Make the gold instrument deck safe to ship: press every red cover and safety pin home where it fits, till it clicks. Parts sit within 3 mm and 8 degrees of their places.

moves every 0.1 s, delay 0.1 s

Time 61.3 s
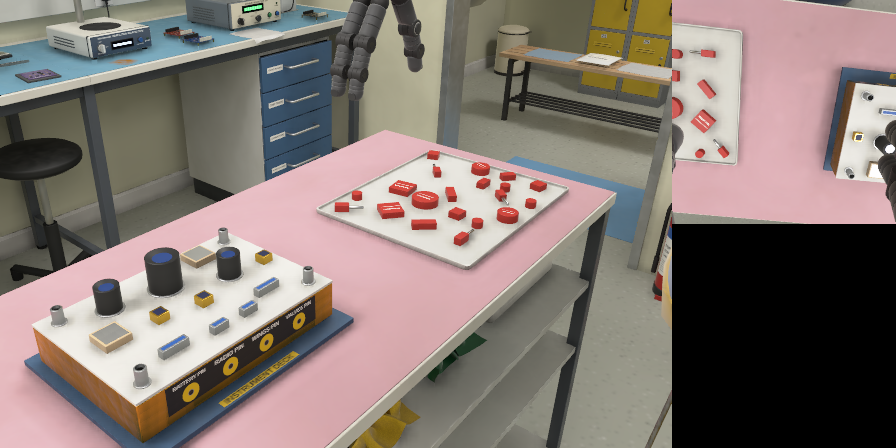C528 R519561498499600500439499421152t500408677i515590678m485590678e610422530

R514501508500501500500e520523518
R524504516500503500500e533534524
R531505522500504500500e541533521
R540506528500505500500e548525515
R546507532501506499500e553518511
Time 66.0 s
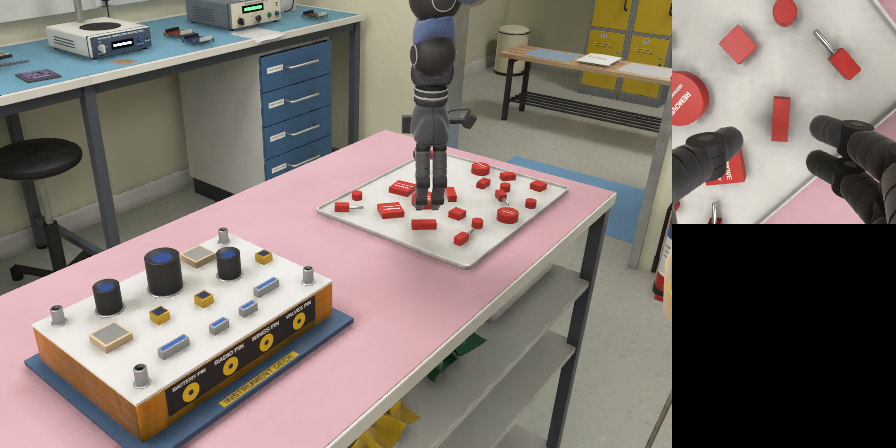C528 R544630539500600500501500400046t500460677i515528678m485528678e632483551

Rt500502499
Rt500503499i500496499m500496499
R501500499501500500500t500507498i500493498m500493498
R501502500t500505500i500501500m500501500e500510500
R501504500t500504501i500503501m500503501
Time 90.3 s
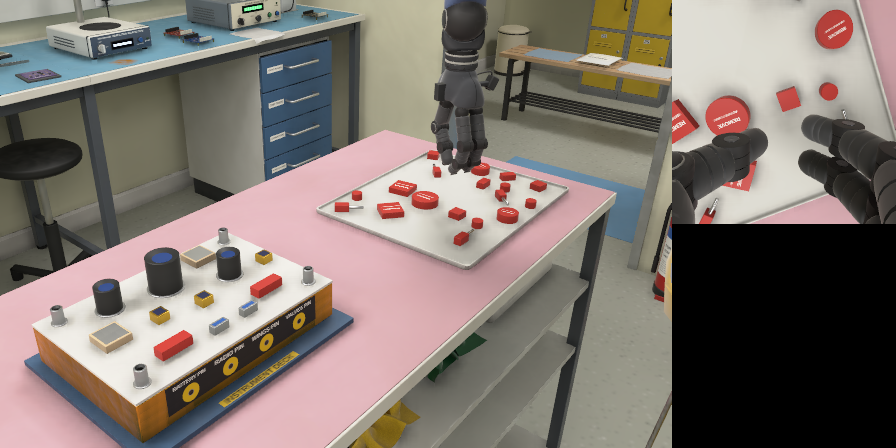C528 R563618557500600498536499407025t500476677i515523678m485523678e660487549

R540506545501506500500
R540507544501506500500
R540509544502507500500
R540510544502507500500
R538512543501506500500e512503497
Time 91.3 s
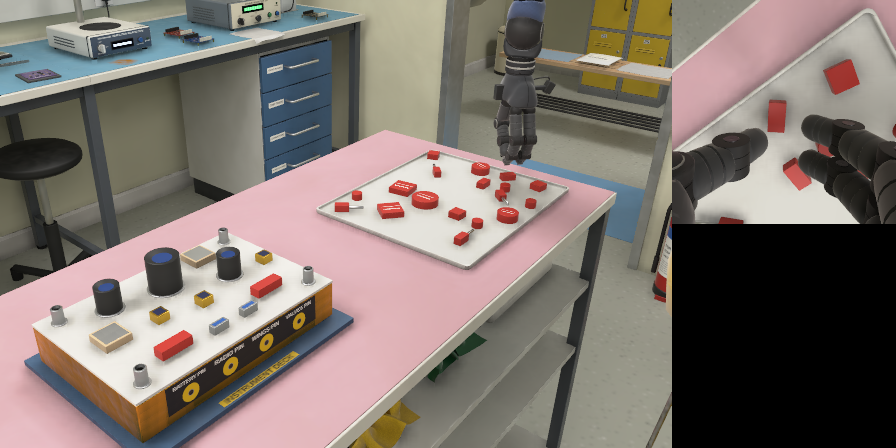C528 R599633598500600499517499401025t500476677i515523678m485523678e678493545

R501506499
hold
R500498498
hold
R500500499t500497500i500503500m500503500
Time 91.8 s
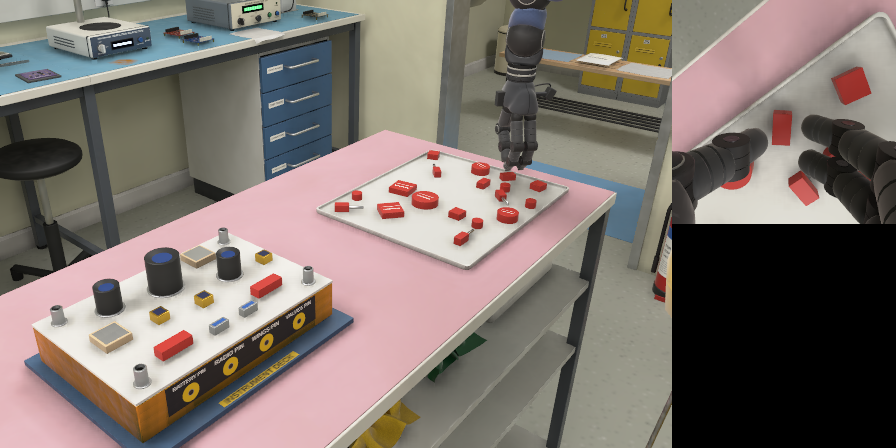C528 R599635598500600500517500401025t500476677i515523678m485523678e677493545

R499505499
R499510499
R499514499
R500514499
R501510499
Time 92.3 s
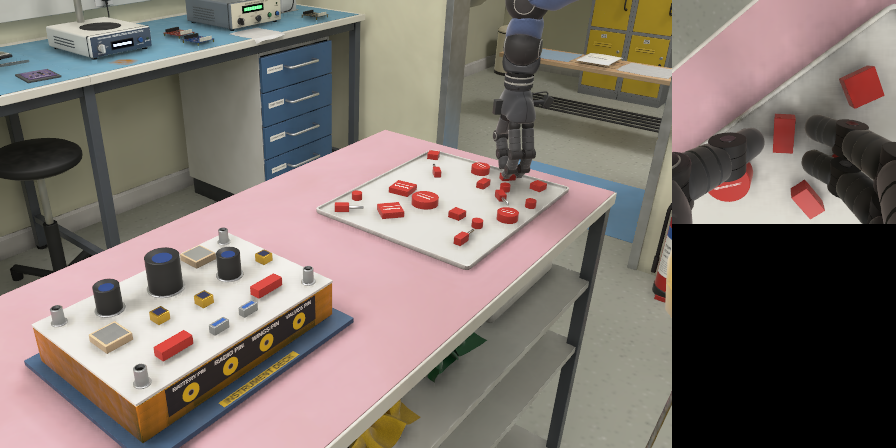C528 R599642599500600500517500401030t500473677i515526679m485526678e674496546

R501504499e492500502
R500499499501500500500e493499502
hold
R500499498
hold
Rt500505500i500495500m500496500
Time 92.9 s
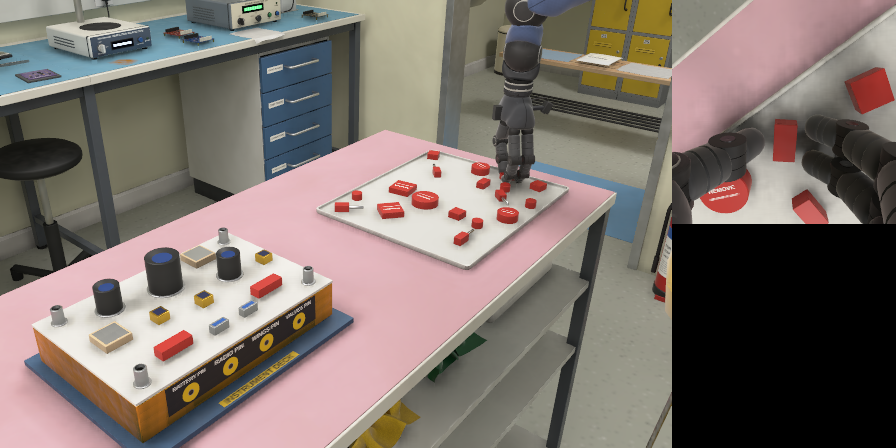C528 R599643599500600501517501401030t500473677i515526678m485526678e673495546

Ri500494500m500495500
R500500498t500506500m500495500
Rt500506500i500494500m500495500
Rt500506500i500494500m500495500
Rt500507499i500494500m500495500
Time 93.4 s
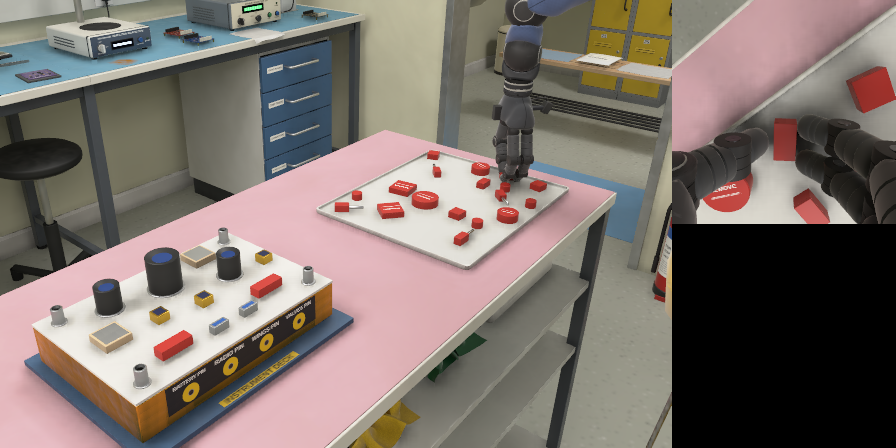C528 R599643599500600501517501401019t500477678i515518679m485519678e673495546

Rt500508499i500494500m500495500
Rt500503499i500494500m500495500
Rt500511496i500493497m500494498
Rt500520491i500487493m500488494
Rt500527487i500482491m500483492
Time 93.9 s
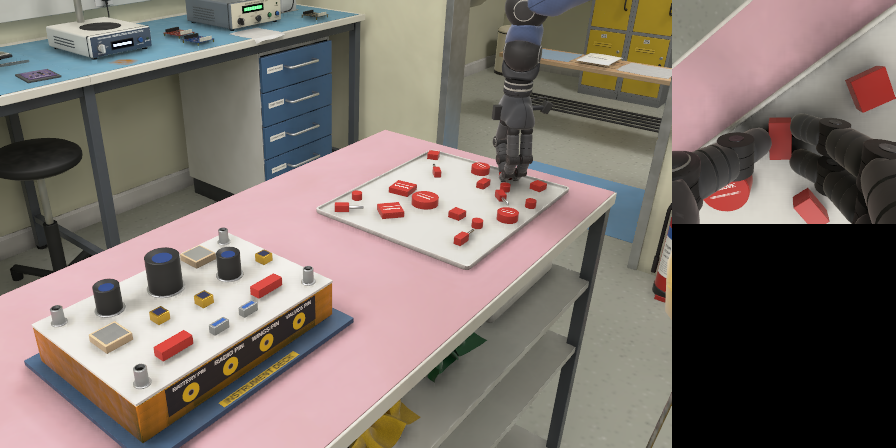C528 R599643599500600501517501401013t500479677i515514678m485516678e673495546

hold
hold
R501492497
R499485495499499500500t500524489
R491478487500498500500
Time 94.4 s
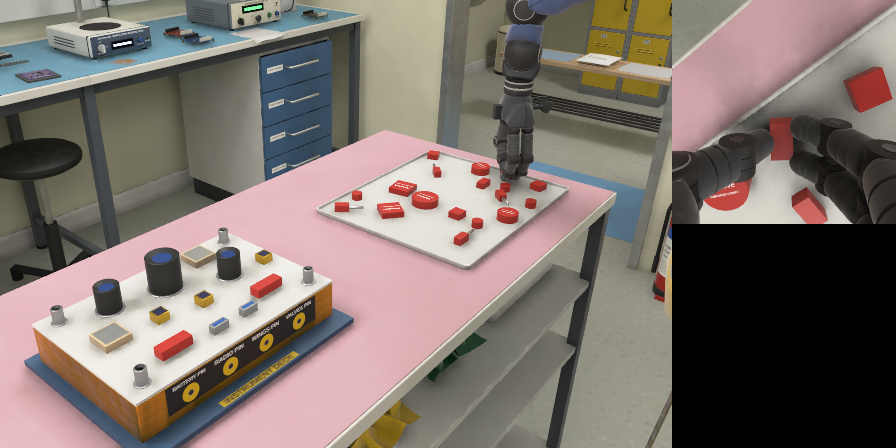C528 R599641598500600500517500402011t500481676i515514678m485516678e675495546

R482476477500497500500
R473477466500497500500
R466479458499496500500
R463481454499495499500e482495505
R462483452499494499500e478492505
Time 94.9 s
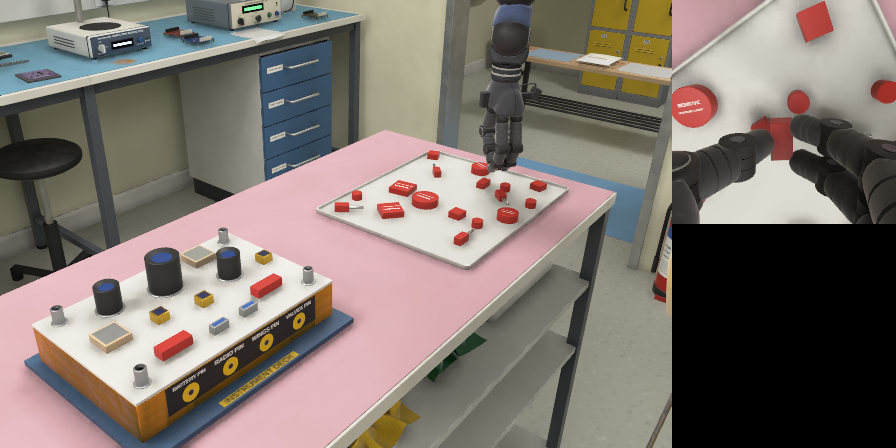C528 R583630580500600501524501403011t500481676i515514678m485516678e673491546

R462485452499494500500
R461486450499495500500
R463488451499495500500
R461488451499495500500e468497506
R461488451499494500500e465496506
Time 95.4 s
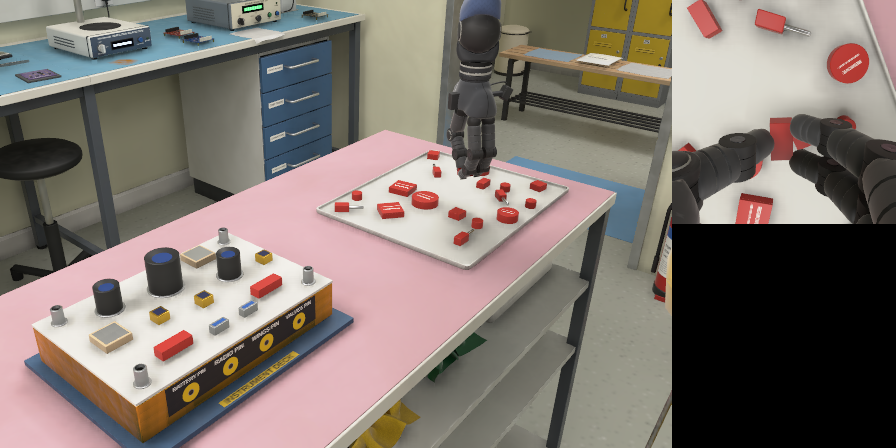C528 R563623555500600500534500406011t500481676i515514678m485516678e659489549

R461488451500494500500e463496505
R462489451500495500500e462498504
R461491450499495500500t500517493i500479491m500494498e458499503
R461492451499495500500t500513495i500483492m500498499e455501501
R461491451499494500500e455499500
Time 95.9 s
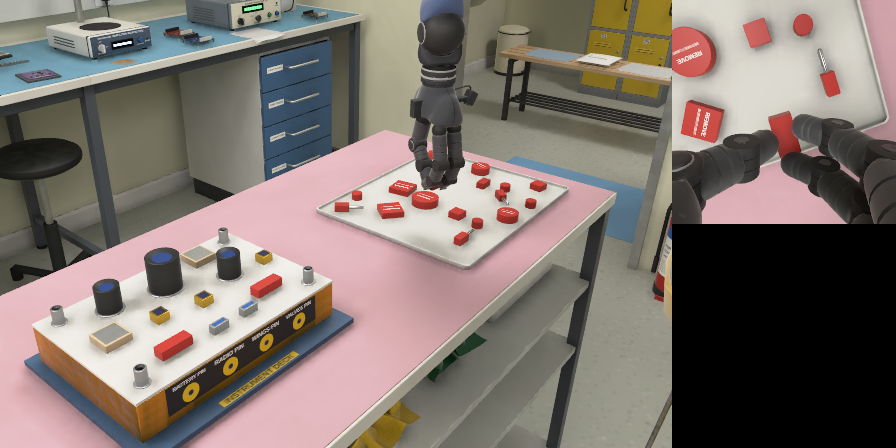C528 R543619531500600500542500409005t500484675i515515678m485509675e641487551

R462492451499494500500i500483493e453498498
R461492450499495501500e451500495
R461492450499495501500e451502493
R461494450500494500500e449502492
R461494451500494500500e446501488
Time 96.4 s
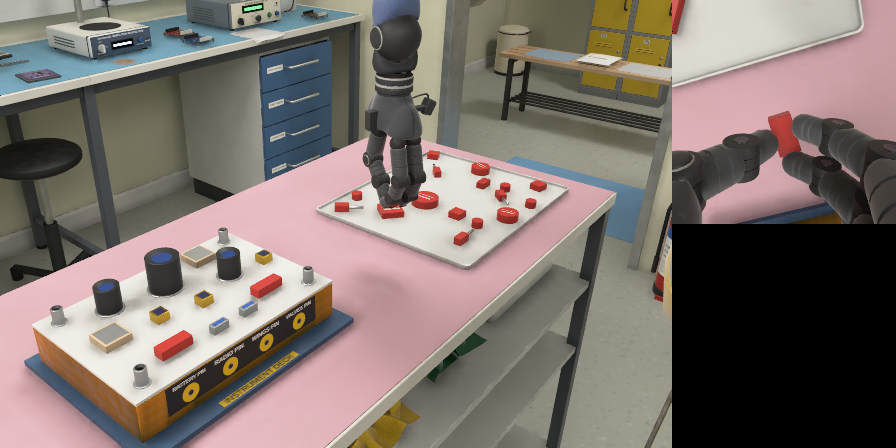C528 R520615502499600499553500415006t500484676i515515678m485510676e608487548

R461494450499495500500e447500486
R461495450499495500500
R461496450500494501500
R461496450500494501500
R461497450499495501500t500513495i500482492m500497499
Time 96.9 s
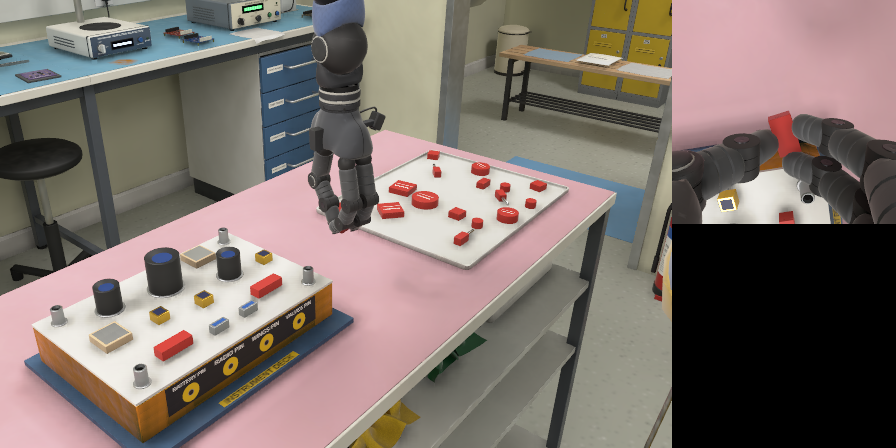C528 R501613479499600499560499420006t500484676i515515678m485510676e583487540

R461499451499495501500
R461500450500494501500e449501470
R462502452500495500500
R464504454500495500500
R471508461500496501500
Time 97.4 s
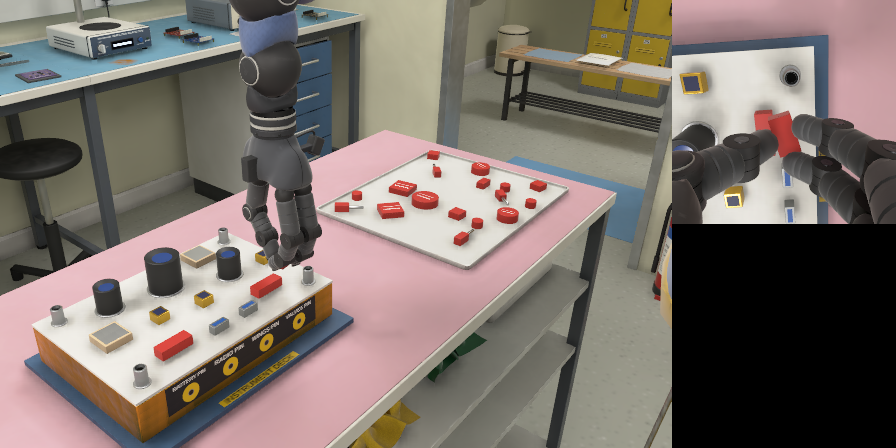C528 R478615450500600498569499427006t500484676i515515678m485510676e550490521

R478511470500497501500t500514494i500481491
R487513482500498501500t500516493i500479490m500495498
R494513491t500515493
R499507497t500514494i500481491m500497499
Rt500513495i500482492m500498500
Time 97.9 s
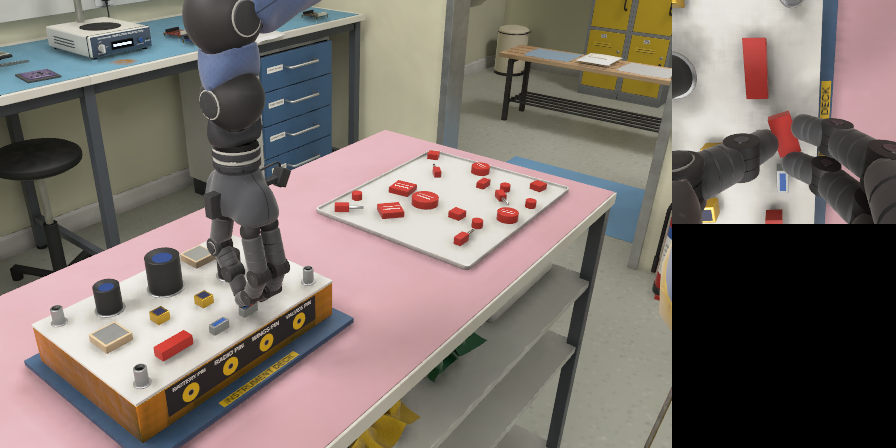C528 R471621442499600498571499429005t500484676i515515678m485510676e542495513

hold
hold
R497500498500508498500e496501496
R494500498500515496500
R495500498500518495500e492501492
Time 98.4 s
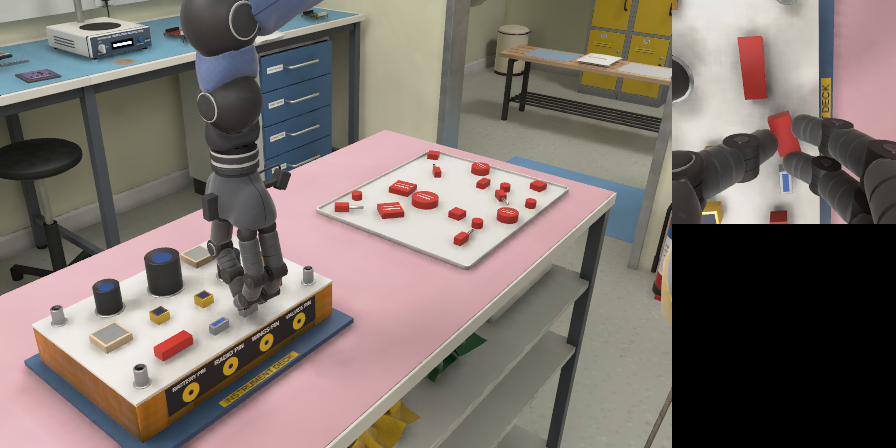C528 R470621442502600498563497422006t500484676i515515678m485510676e541496512

R498501499500518495500t500515493i500480491m500496498e490492491
R500502499500511497500t500514494
R500502499t500517493i500479490m500495498
R501504499t500515493m500496498
R500505499500500500500t500513494i500481491m500498499
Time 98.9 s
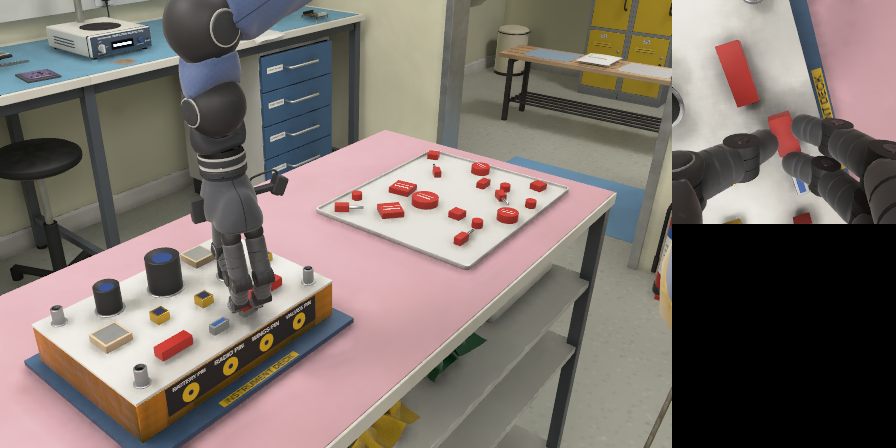C528 R469623442506600497549494413005t500484676i515515678m485509676e538494510

R500506498
R500506498t500513495m500499500e500503499
R501505498e498502498
R501504499t500514494i500480491m500497499
Rt500516493i500479490m500495498
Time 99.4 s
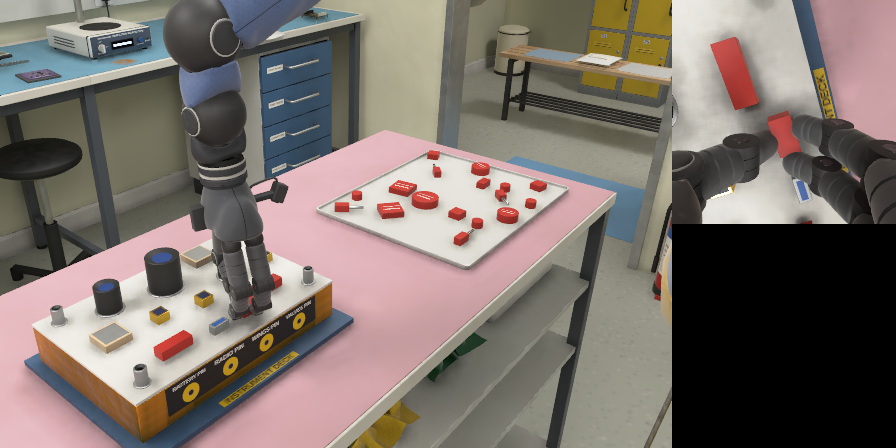C528 R469625442506600497548494413006t500484676i515515677m485510676e538495509

Rt500518491i500477489m500493497
R501500499t500519491i500476488
R501496499
R501495498
Rt500517493i500477489m500496498
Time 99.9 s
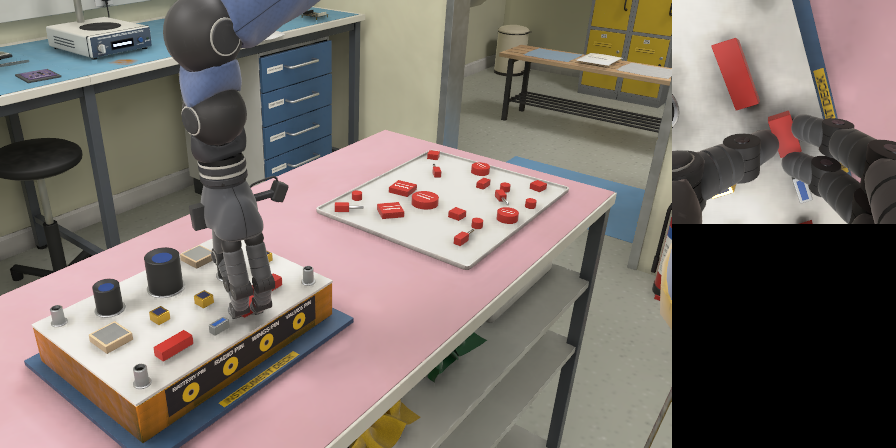C528 R469625442506600496548494413005t500484675i515515677m485509676e538495509

Rt500512495i500480491m500499500
hold
R500499499m500499500
R500500499
R500501499
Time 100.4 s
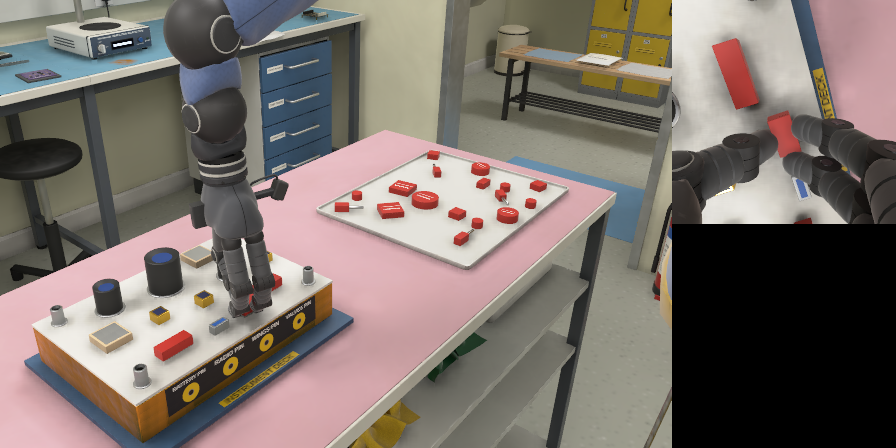C528 R469624442506600496548494413006t500484676i515515677m485510676e538495509

R500502499
R500504499
R501505498
R501507498t500515494i500479490m500497499
Rt500517493i500477489m500495498
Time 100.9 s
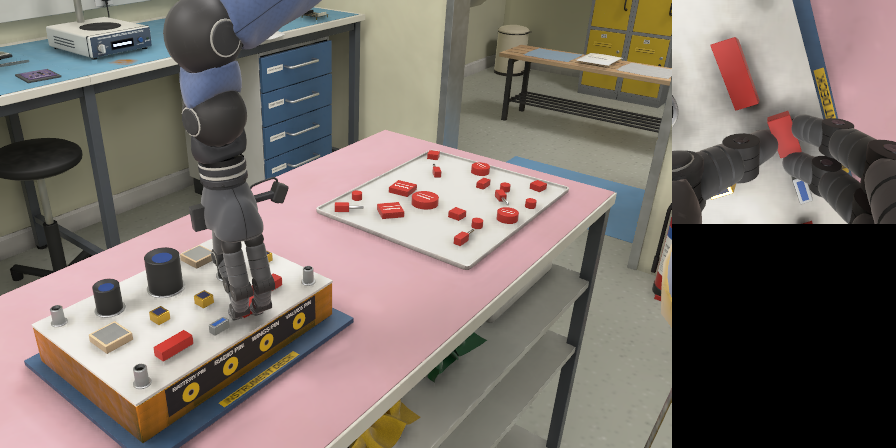C528 R469625442506600497548494413006t500484675i515515677m485510676e538495509

Rt500521490i500481492m500489494
R501501499i500481493m500489495
R501497499
R501496498i500480492m500491496
hold
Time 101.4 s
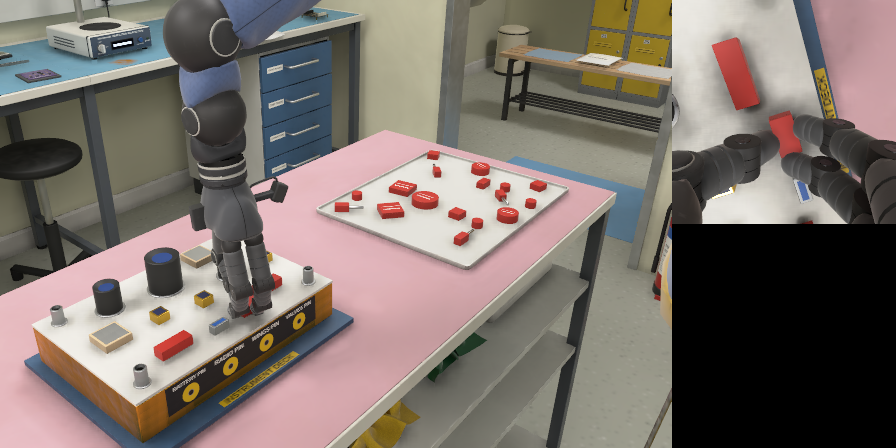C528 R469625442506600497548494413004t500485675i515516678m485509675e538495509

Rt500515494i500482493m500494498
Rt500513495i500484494m500496499
Rt500511495i500487495
R500500499t500504498i500496499m500498499
Rt500500499i500501500m500500499
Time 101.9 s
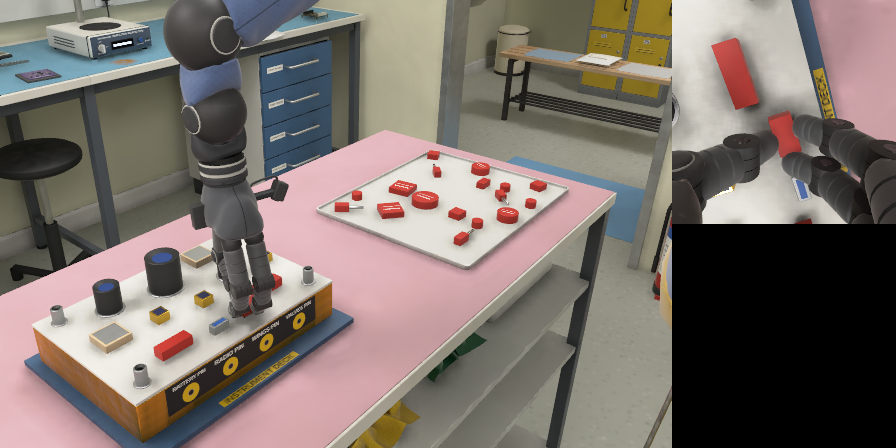C528 R469625442506600496549494413006t500484675i515516678m485509676e538495509

Rt500499500i500502500m500502500
Rt500498500i500503500m500503500
R501500499t500497500i500504500m500504500
Rt500493500i500506499m500510501
R501498498i500504499m500513502
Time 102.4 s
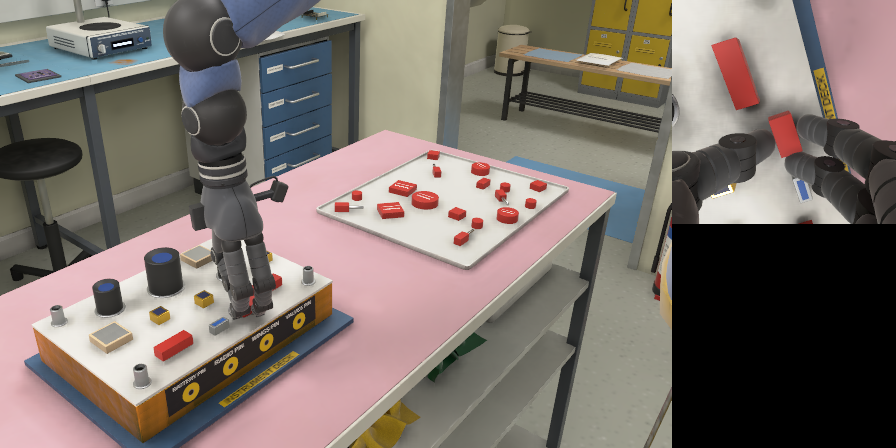C528 R469625442506600496548494413015t500480675i515521678m485514675e538495509

R500497498t500496501m500514503
Ri500501500m500506502
Rm500500501
hold
hold
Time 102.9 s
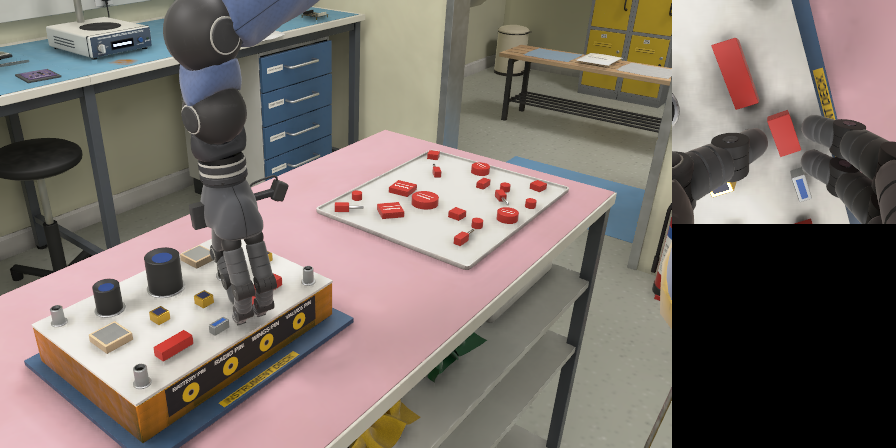C528 R469625442506600496548494413025t500476676i515523678m485524678e538495509

Rt500504500i500497500m500496500
Rt500505500i500496500m500495500
Ri500496500m500495500
Rt500505500i500496500m500495500
Rt500504500i500496500m500495500
Rt500505500i500496500m500495500
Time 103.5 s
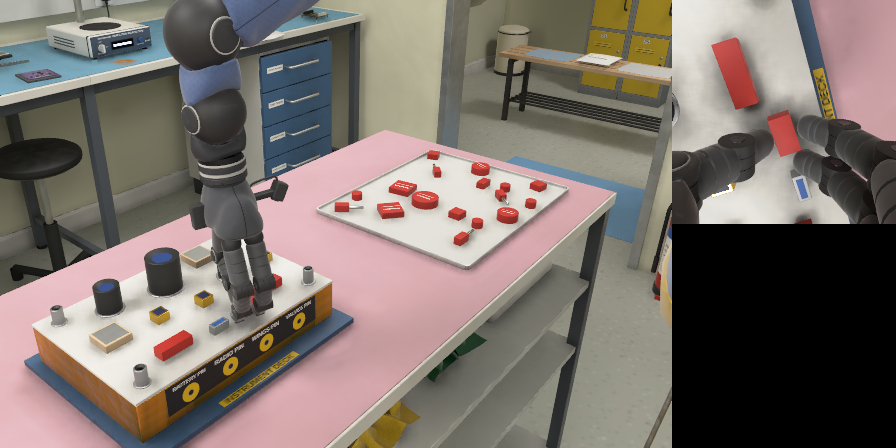C528 R469625442506600496548494413014t500482676i515518678m485517678e538495509

Rt500499500i500496500m500495500
Rt500499500i500501500m500494500
Ri500501500m500494500
Rm500494500
Rt500507497i500494498m500495497
